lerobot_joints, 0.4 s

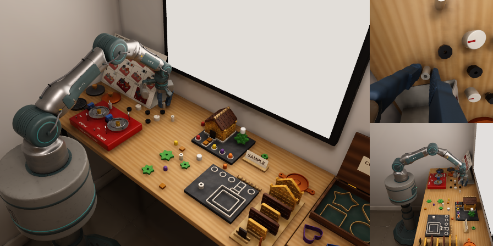R joints -11 63 70 10 44 -63, 716 156 23, 5 13 -99, -92 40 1, 24. Torso joints 271. Base. Camera -216 -1058 1139, 52 57 -63, 74 -67 0
{"j1.pos": -10.5, "j2.pos": 62.9, "j3.pos": 69.7, "j4.pos": 9.7, "j5.pos": 43.7, "j6.pos": -62.9, "grip.pos": 26, "t1.pos": 270.6, "forward.pos": 0.0, "left.pos": 0.0, "turn_left.pos": 0.0}

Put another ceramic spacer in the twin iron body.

{"j1.pos": -10.5, "j2.pos": 63.4, "j3.pos": 69.6, "j4.pos": 9.7, "j5.pos": 43.2, "j6.pos": -63.0, "grip.pos": 8, "t1.pos": 270.7, "forward.pos": 0.0, "left.pos": 0.0, "turn_left.pos": 0.0}
